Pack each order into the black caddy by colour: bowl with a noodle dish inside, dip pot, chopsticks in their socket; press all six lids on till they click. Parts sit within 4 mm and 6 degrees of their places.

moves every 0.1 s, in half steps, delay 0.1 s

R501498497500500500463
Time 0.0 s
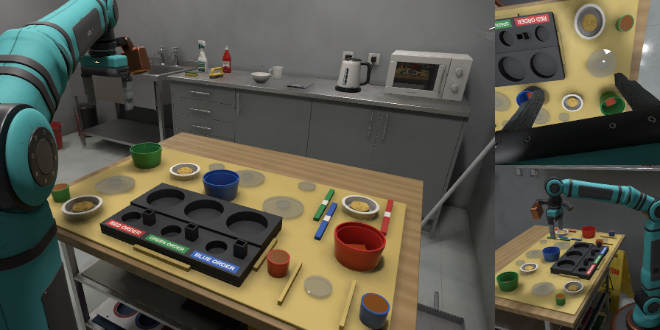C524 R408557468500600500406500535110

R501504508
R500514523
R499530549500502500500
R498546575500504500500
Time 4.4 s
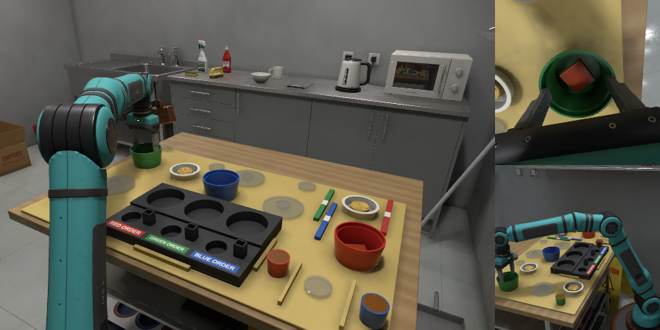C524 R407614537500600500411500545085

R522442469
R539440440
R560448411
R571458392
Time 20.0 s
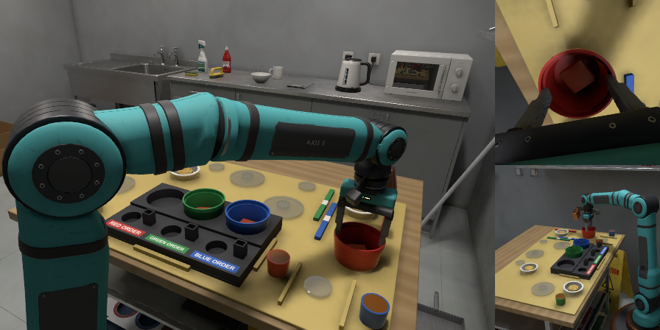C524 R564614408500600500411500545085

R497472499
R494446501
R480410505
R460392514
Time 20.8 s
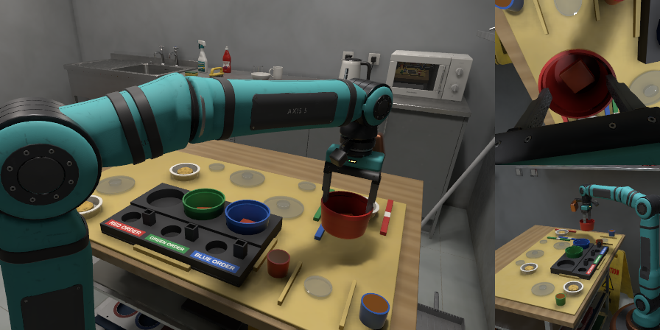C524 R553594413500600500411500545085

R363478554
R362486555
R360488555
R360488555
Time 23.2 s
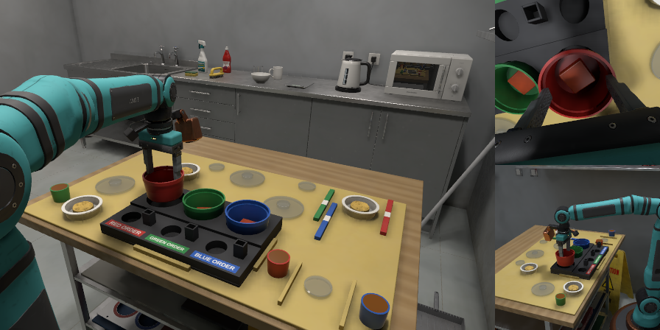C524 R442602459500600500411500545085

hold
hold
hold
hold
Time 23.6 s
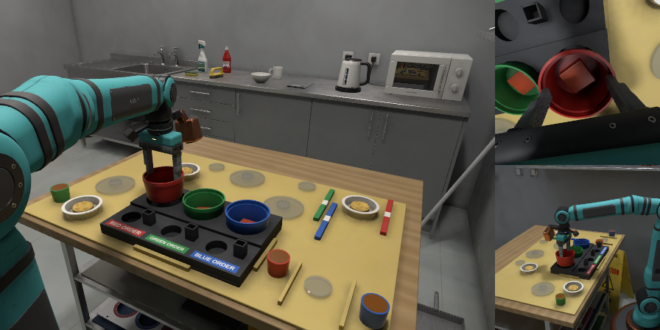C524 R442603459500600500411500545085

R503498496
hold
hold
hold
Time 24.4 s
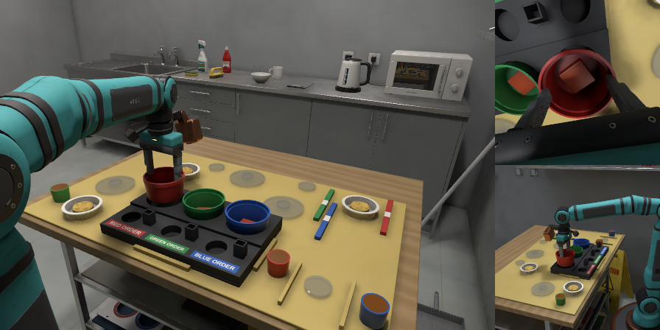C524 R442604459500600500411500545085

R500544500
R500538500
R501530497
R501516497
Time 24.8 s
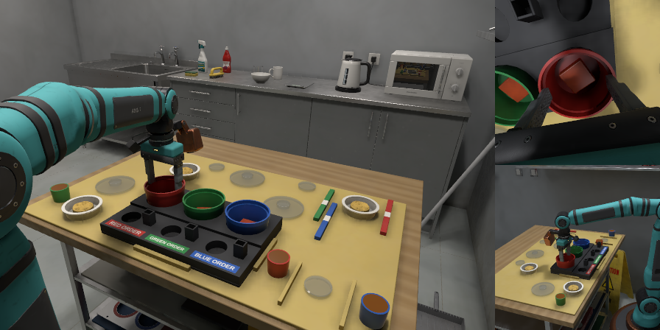C524 R442610459500600500411500545085

hold
R499500498
hold
hold
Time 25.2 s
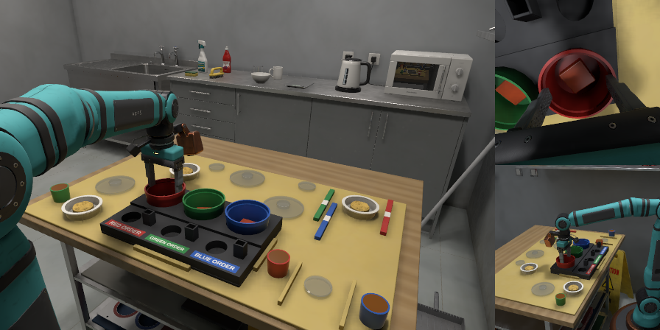C524 R442612459500600500411500545085

R499498498500500500490
hold
hold
hold
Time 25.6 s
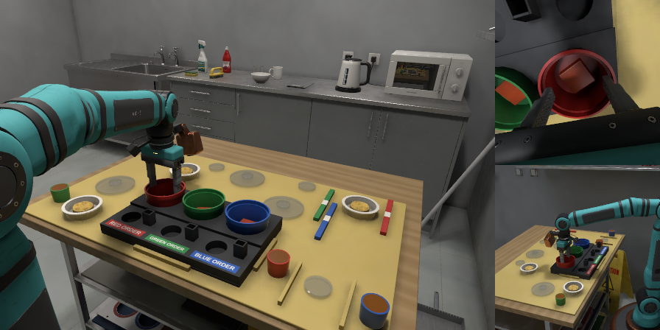C524 R442612459500600500411500545075

hold
hold
R499478498
R495460498
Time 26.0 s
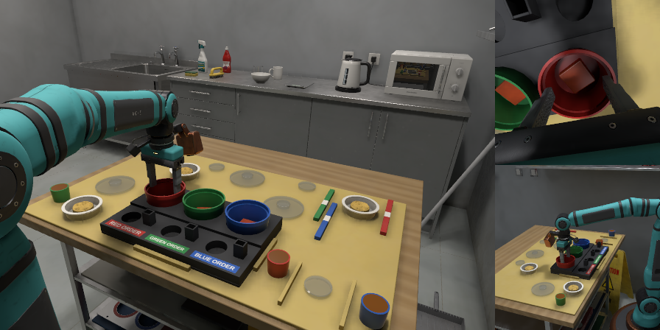C524 R442612459500600500411500545075

R472450494
R442458491
R405474485
R377490484500500500484
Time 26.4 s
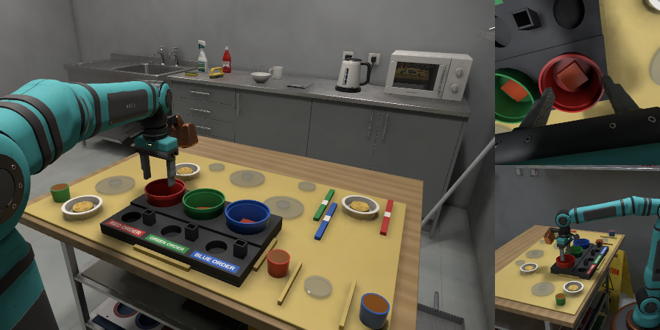C524 R437606458500600500411500545075

R363504482
R358512480
R356518481
R358518481
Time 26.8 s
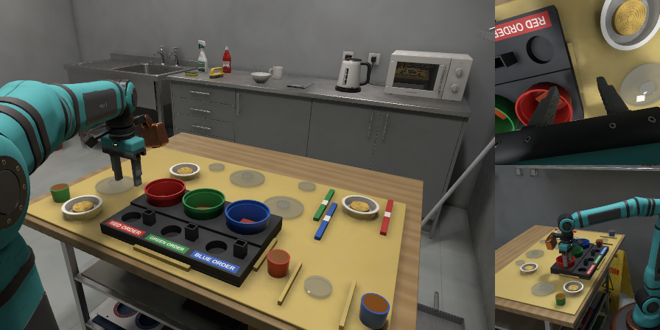C524 R418606456501600500411500545059

R360524481
R369530481
R394538487
R426542491
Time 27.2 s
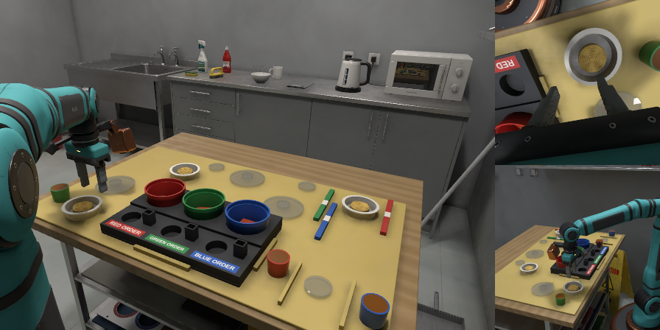C524 R393610453501600500411501545059

R459532494
hold
hold
hold
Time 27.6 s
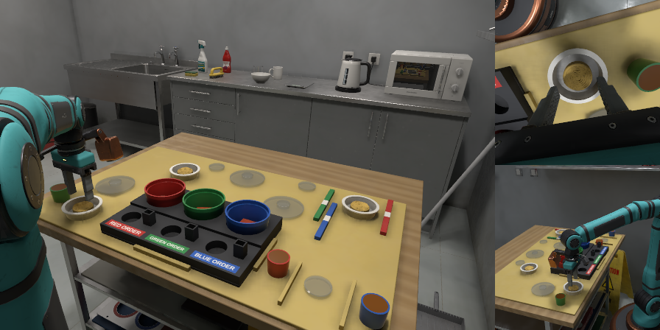C524 R386616452500600500411500545059

hold
R501518497
R501538497
R501550497
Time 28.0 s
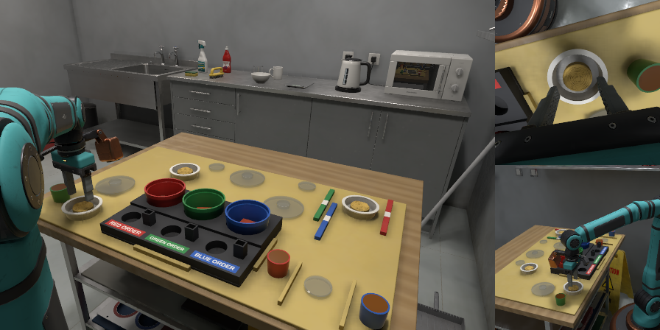C524 R385617452500600500411500545059

R499544498
R499528498
R499512498500500500509
R501502497
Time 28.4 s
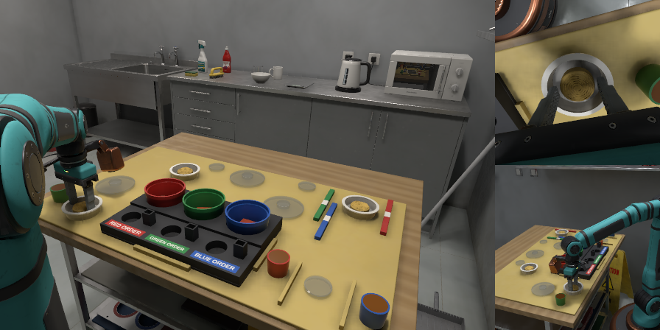C524 R385624452500600500411500545059

hold
hold
hold
hold
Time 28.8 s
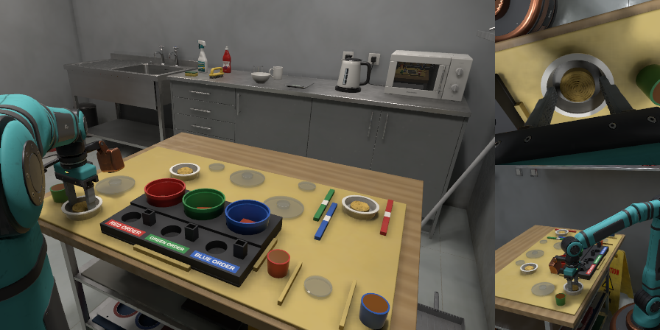C524 R385624452500600500411500545065

R501474497
R506448499
R528418502
R555404503
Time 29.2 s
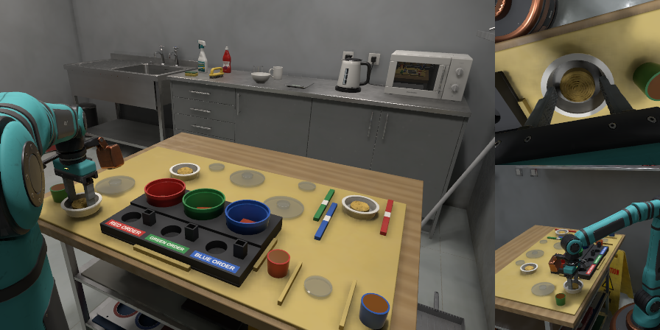C524 R386620452500600500411500545065

R590410508
R615426511
R632448513
R641462513
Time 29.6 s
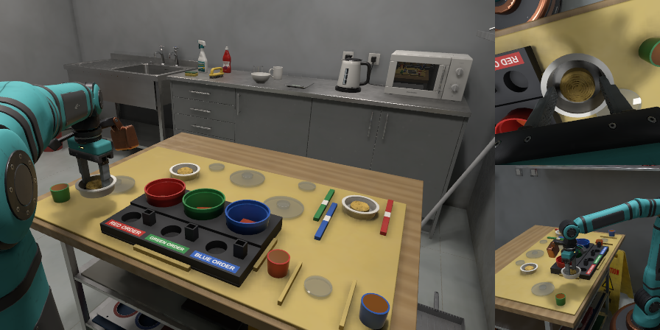C524 R400606454499600500411500545065

R644470514
R646476513
R644482514
R640490514
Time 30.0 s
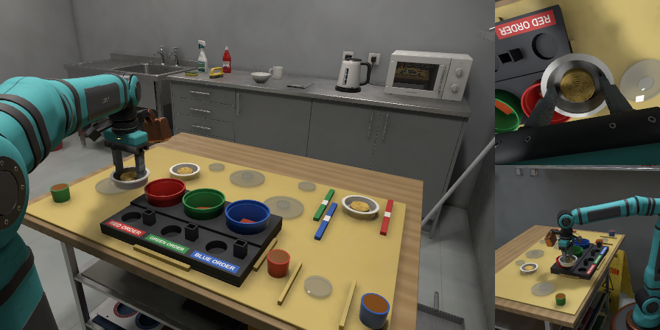C524 R423601456499600500411499545065

R614506512
R582520508
R547520503
hold
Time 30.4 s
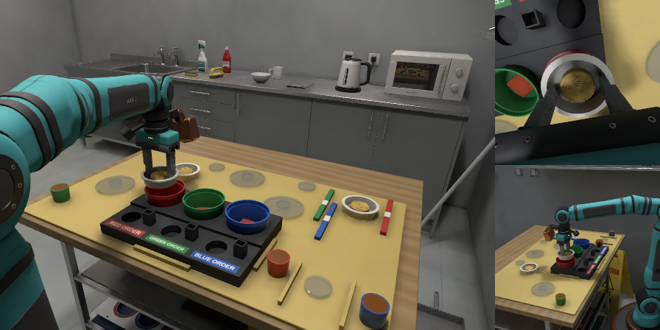C524 R441603458499600500411499545065

hold
hold
hold
R500518500
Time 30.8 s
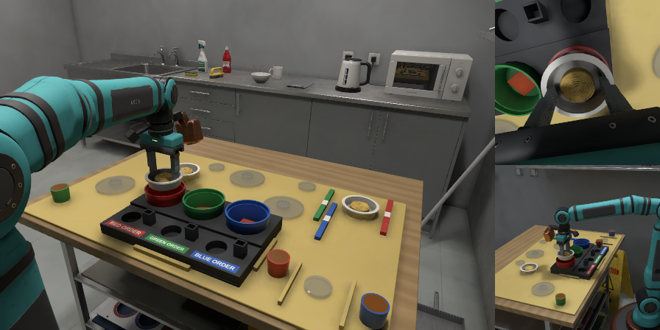C524 R442604458500600500411500545065

R500536500
R500550500
R499548498
R499542498
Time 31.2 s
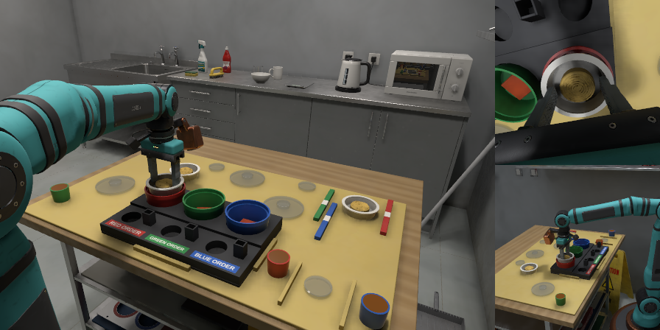C524 R442609459500600500411500545065

R499532498
R499520498
hold
hold
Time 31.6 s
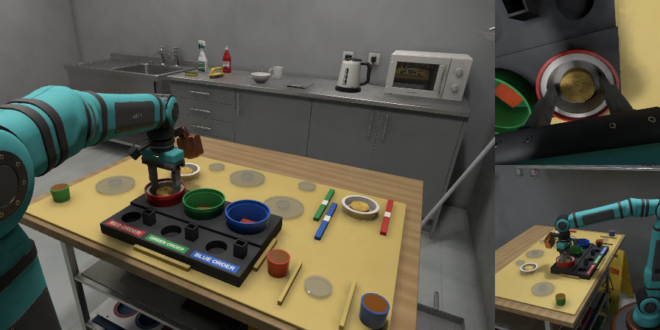C524 R442615459500600500411500545065

R501500497502500499493
hold
hold
R499500498500500500504
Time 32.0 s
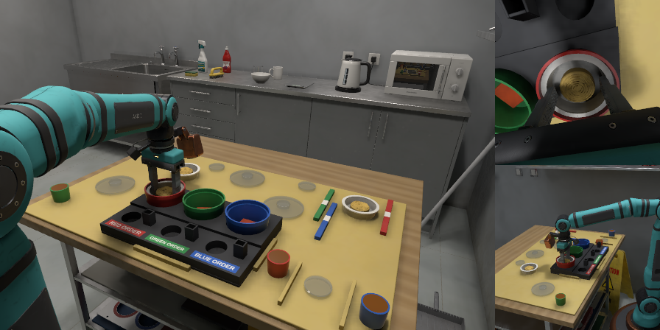C524 R442615459500600500411500545065

R500500500
hold
hold
hold
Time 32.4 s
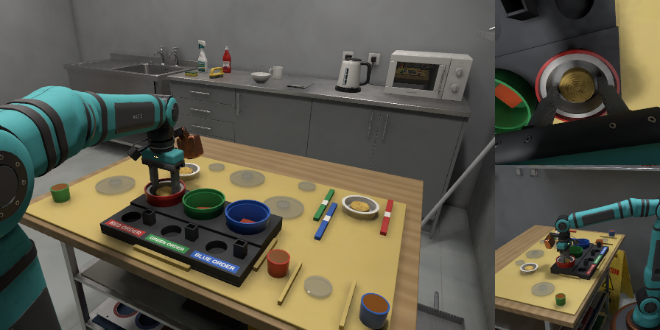C524 R442615459500600500411500545059

R501476497
R500456500
R501442515
R503444537
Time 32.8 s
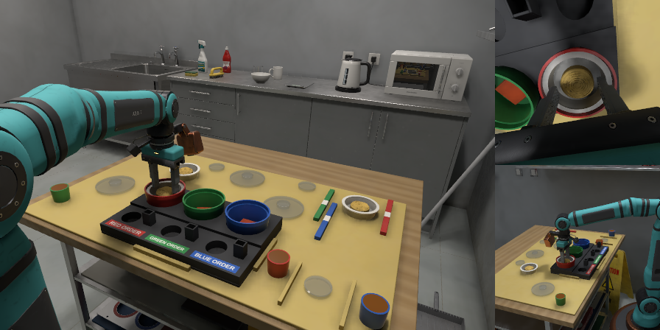C524 R442611459500600500411500545059

R505462576
R508480608
R508498631
R511508640
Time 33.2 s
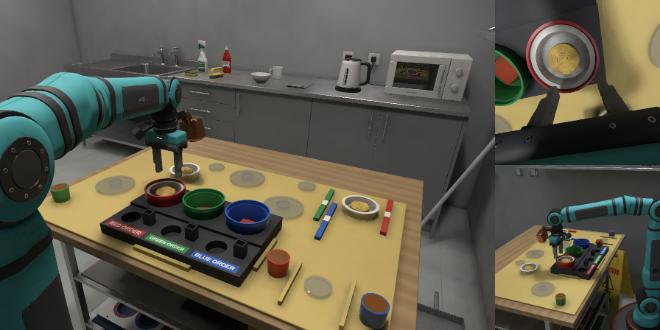C524 R443605471500600500411500545059

R511514640
R512518642
R510524639
R509532632
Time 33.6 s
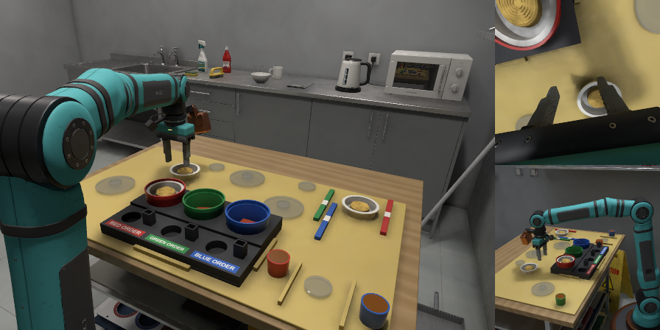C524 R445607492500600500411500545059

R506538605
R506540573
R503528537
R503514514
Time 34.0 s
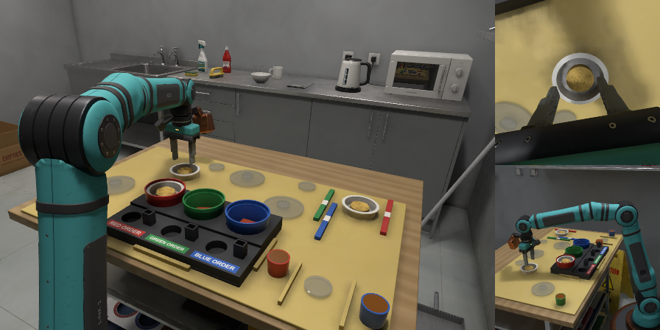C524 R446614512500600499411500545059

hold
hold
hold
R501518497
